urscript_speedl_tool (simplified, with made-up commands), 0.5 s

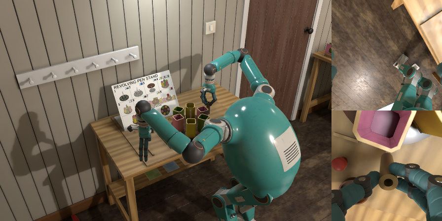R 235 1060 1688, 0 100 0, -77 0 64, 12, tips 0 -16 145, 12 11 145, -12 16 146. L -128 989 1176, 0 100 0, 15 0 99, 126, tips 0 75 145, 12 -74 147, -12 -74 147. Base. Camera 1998, -2 55 84, 100 3 0

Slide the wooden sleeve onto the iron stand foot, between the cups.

right: speedl(in_tool([0.079, 0.016, -0.191, 0.00, 0.00, -0.02]), a=5)
right: rq_move(255)
right: set_thumb([0.000, 0.000, 0.000])
right: set_index([0.000, 0.000, 0.000])
right: set_middle([0.000, 0.000, 0.000])
left: speedl(in_tool([0.000, 0.000, 0.000, 0.00, 0.00, 0.00]), a=5)
left: rq_move(0)
left: set_thumb([0.000, 0.000, 0.000])
left: set_index([0.000, 0.000, 0.000])
left: set_middle([0.000, 0.000, 0.000])
set_base([0.000, 0.000, 0.000])
